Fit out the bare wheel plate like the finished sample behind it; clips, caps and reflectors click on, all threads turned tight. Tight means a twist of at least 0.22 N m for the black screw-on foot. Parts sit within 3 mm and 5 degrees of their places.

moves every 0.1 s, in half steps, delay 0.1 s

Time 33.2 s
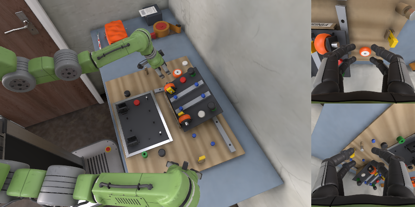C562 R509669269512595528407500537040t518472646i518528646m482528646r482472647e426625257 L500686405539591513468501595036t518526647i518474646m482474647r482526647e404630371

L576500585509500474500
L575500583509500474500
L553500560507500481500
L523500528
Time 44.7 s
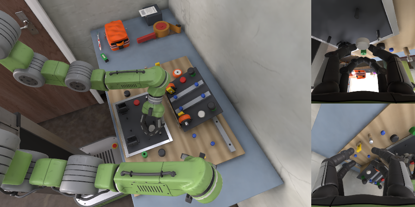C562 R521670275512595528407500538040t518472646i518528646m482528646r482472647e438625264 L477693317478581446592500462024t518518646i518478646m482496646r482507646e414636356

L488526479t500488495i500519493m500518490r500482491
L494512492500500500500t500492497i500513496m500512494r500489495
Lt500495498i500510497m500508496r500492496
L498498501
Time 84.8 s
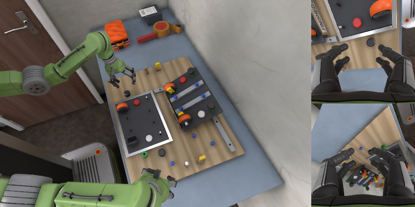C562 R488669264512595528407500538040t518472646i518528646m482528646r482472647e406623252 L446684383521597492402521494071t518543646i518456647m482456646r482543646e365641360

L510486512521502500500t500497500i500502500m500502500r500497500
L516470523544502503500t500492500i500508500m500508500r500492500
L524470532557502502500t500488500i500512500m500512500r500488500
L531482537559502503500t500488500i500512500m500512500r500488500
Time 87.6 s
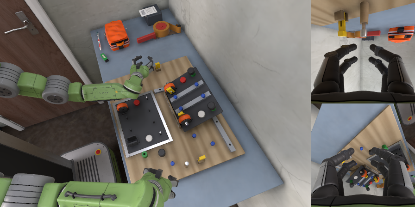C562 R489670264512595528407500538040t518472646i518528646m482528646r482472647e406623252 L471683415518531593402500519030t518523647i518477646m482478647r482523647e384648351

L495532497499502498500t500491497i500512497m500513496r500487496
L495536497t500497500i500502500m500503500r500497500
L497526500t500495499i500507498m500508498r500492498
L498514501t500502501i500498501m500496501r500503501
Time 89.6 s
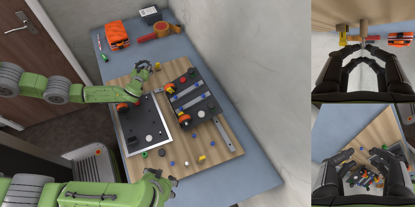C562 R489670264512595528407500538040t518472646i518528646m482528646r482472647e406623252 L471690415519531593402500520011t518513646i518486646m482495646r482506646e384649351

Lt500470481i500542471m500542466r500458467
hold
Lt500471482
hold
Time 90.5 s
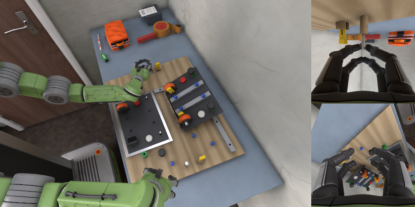C562 R489670264512595528407500538040t518472646i518528646m482528646r482472647e406623252 L471687415519531593402500520008t518511645i518487645m482496646r482505645e383649351

L497454500
L496458501
L498472501
hold
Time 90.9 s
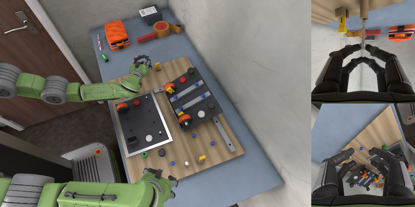C562 R489669264512595528407500538040t518472646i518528646m482528646r482472647e406623252 L471679415519531593402500520008t518511645i518487645m482496646r482505645e382649351

hold
hold
L482492491480494498500
L468488480459488498500
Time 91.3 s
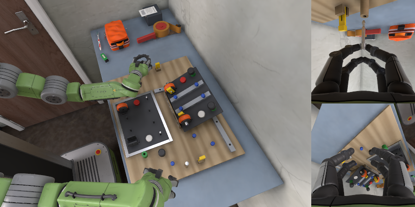C562 R489670264512595528407500538040t518472646i518528646m482528646r482472647e406623252 L471679415519532593402500520008t518511645i518487645m482496646r482505645e382649351

L459492469445486496500
L455506465442486496500
L452516464441484495500
L451520466439484496500
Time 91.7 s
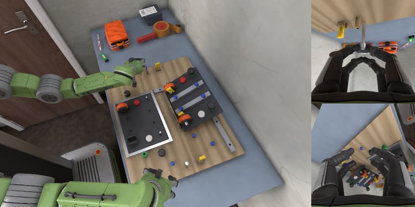C562 R489669264512595528407500538040t518472646i518528646m482528646r482472647e406623252 L462680408512563576401508509008t518511645i518487645m482496646r482505645e378647352

L449522464439484496500
L446524464439484496500
L445528462439484499500
L444528461439484499500
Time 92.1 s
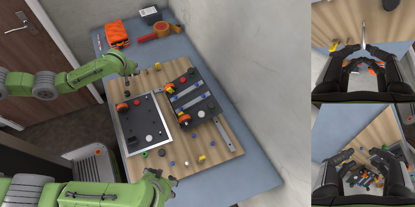C562 R489670264512595528407500538040t518472646i518528646m482528646r482472647e406623252 L452686400508589546401512494008t518511645i518487645m482496646r482505645e373645355

L444530461439484496500
L444532461439484496500
L445534460438484497500
L450534459439484496500
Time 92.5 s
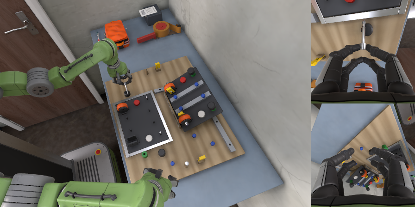C562 R489669264512595528407500538040t518472646i518528646m482528646r482472647e406623252 L441692390507599507402509480008t518511645i518487645m482496646r482505645e366643359

L454534460443486498500
L462532461451488497500
L475524466467492498500
L485518473
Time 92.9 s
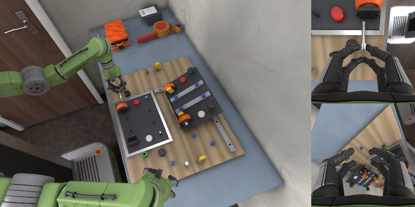C562 R489669264512595528407500538040t518472646i518528646m482528646r482472647e406623252 L433699381510595472405501469008t518511645i518487645m482496646r482505645e360643361

L494508487
L498504494
hold
hold
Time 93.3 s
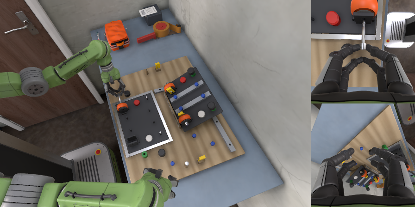C562 R489670264512595528407500538040t518472646i518528646m482528646r482472647e406623252 L432701379510595469405500468008t518511645i518487645m482496646r482505645e359644360

hold
hold
hold
L499498498
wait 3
L499498496
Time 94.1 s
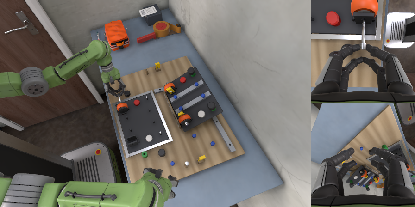C562 R489669264512595528407500538040t518472646i518528646m482528646r482472647e406623252 L432701379510595469405500468008t518511645i518487645m482496646r482505645e359644360

L499496493
L499496490
L502498490
hold
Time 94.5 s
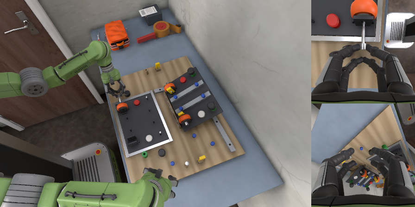C562 R489669264512595528407500538040t518472646i518528646m482528646r482472647e406623252 L433700377510595469405500468008t518511645i518487645m482496646r482505645e358644360

hold
L497498500
hold
L499498498
L499498493
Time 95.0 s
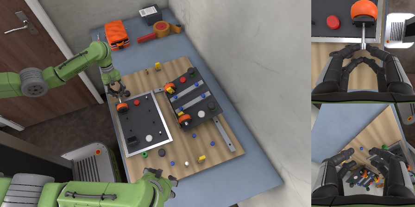C562 R489669264512595528407500538040t518472646i518528646m482528646r482472647e406623252 L433700377510595469405500468008t518511645i518487645m482496646r482505645e358644359

L501500489
L503500487
L501498489
hold
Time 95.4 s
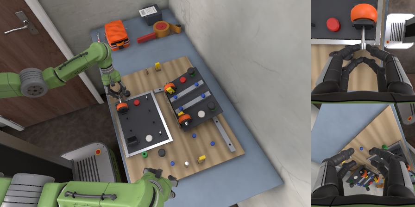C562 R489669264512595528407500538040t518472646i518528646m482528646r482472647e406623252 L434701375510595469405500468008t518511645i518487645m482496646r482505645e358644359

L499498498
hold
hold
L501500489
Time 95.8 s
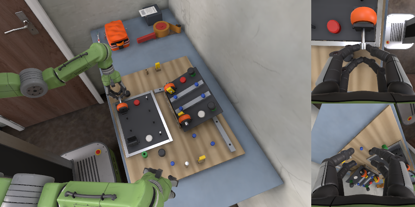C562 R489669264512595528407500538040t518472646i518528646m482528646r482472647e406623252 L434700374510595469405500468008t518511645i518487645m482496646r482505645e358644359

L505500478
L505498478
L504498483
hold
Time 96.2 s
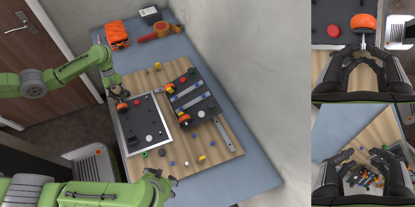C562 R489669264512595528407500538040t518472646i518528646m482528646r482472647e406623252 L435701371510595469405500468008t518511645i518487645m482496646r482505645e358644358

R497498500
hold
hold
L501498492
L503498485
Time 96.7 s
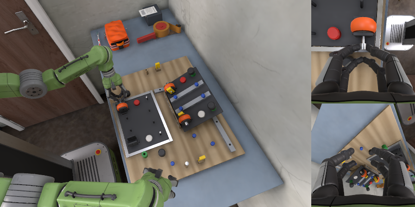C562 R489669264512595528407500538040t518472646i518528646m482528646r482472647e406623252 L435701370510595469405500468008t518511645i518487645m482496646r482505645e358644358

L504498483
L503498487
hold
L499498496
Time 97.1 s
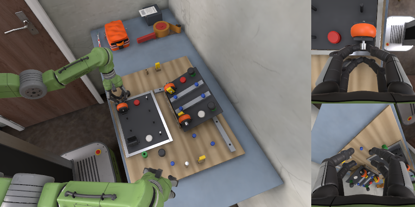C562 R489669264512595528407500538040t518472646i518528646m482528646r482472647e406623252 L436701368510595469405500468008t518511645i518487645m482496646r482505645e358644357

hold
hold
L499498498
L497498503
L497500503
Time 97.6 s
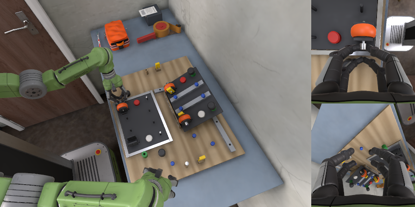C562 R489669264512595528407500538040t518472646i518528646m482528646r482472647e406623252 L436701368510595469405500468008t518511645i518487645m482496646r482505645e358644357

L497502500
L499502496
L501500494
L501500494t500472484
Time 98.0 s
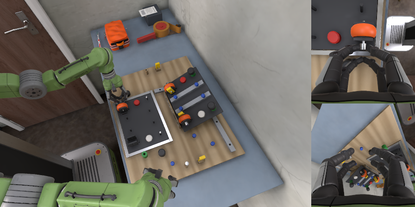C562 R489669264512595528407500538040t518472646i518528646m482528646r482472647e406623252 L436701368510595469405500468008t518511645i518487645m482496646r482505645e358644357

hold
hold
hold
L499498496
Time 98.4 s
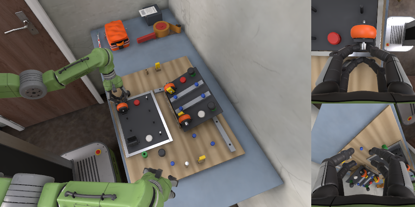C562 R489670264512595528407500538040t518472646i518528646m482528646r482472647e406623252 L436701367510595469405500468008t518511645i518487645m482496646r482505645e359644357

L499498493
hold
hold
hold
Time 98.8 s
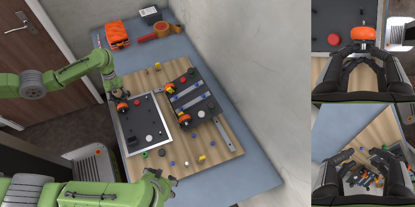C562 R489669264512595528407500538040t518472646i518528646m482528646r482472647e406623252 L437701366510595469405500468008t518511645i518487645m482496646r482505645e358644357

hold
Lt500485493i500524488m500524486r500476486
Lt500501500i500501500m500501500r500499500
Li500499500m500499500r500501500
Lt500501500i500499500m500499500r500501500
Lt500501499i500499499m500499499r500501499
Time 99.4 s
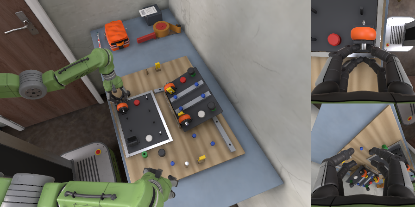C562 R489669264512595528407500538040t518472646i518528646m482528646r482472647e406623252 L437701366510595469405500468013t518514646i518485646m482494647r482507646e358644357

L499500498t500502499i500498499m500498499r500502499
Lt500508500i500493500m500490500r500511500
Li500491501m500488501r500512501
Lt500506502i500491502m500489501
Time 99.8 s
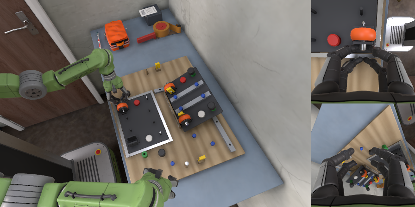C562 R489669264512595528407500538040t518472646i518528646m482528646r482472647e406623252 L437701366510595469405500468018t518517645i518483645m482490646r482510646e358644357

Lt500502501i500493501m500494500
Lt500500501i500496501
Lt500498500i500501500r500501500
Li500504500
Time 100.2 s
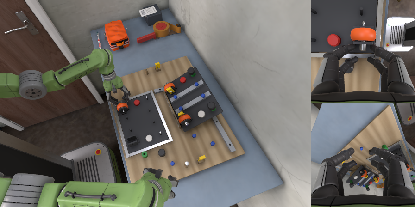C562 R489669264512595528407500538040t518472646i518528646m482528646r482472647e406623252 L437701366510595469405500468033t518522647i518474647m482480646r482520647e358644357

Li500505500
Li500502499m500502499r500498499
R492500512497516503500e495506507 L497490503t500495499i500507498m500507498r500493498
R481506537492542509500e485518520 L497474505m500507498r500493498
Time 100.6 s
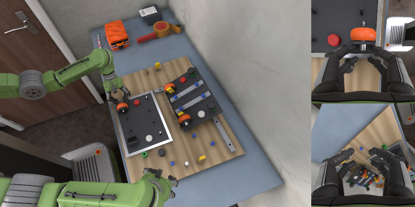C562 R489669264512595528407500538040t518472646i518528646m482528646r482472647e406623252 L437701366510595469405500468028t518521647i518477647m482480646r482520646e358644357

R470520561489564515500 L498458510500508497500t500496499
R463538575487576519500 L501448517505524493500t500503501i500498502m500495502r500505502
R461556582487578519500 L509450529511544488500i500497502r500507502
R463566583487578519500 L515458540514562483500
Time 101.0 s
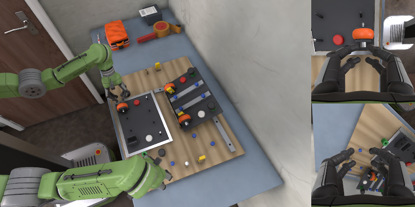C562 R484674274512598517429496570040t518472646i518528646m482528646r482472647e401625258 L437694368510595470403503475019t518517646i518482646m482485645r482515645e359642357

R463572580487578519500 L520466549516574479500i500499500
R466570575488574517500 L521472553516578479500r500501500
R472566560492560515500 L522474557519578479500
R481554539495538509500 L522474560519578479500
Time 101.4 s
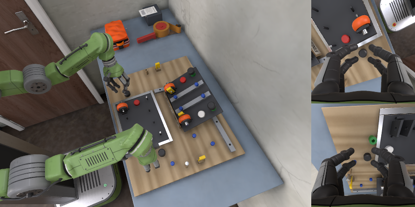C562 R476690292503600502481499598040t518472646i518528646m482528646r482472647e402626266 L441686379510596476406517530025t518520647i518480647m482480647r482520647e367640362

R490536519498518504500 L522474560519580476500
R494516505 L522474560518580477500
L522476560519580476500
L522476560520578478500
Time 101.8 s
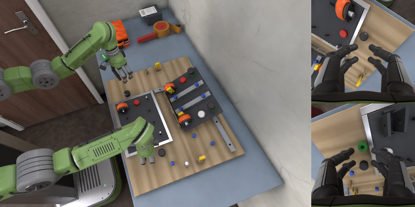C562 R475696296499600500494500600040t518472646i518528646m482528646r482472647e403628268 L446682390513597481435523573025t518520647i518480647m482480647r482520647e372640367

L523476562520580478500
L523476562518580477500
L523478562518580477500
L522478560519578476500
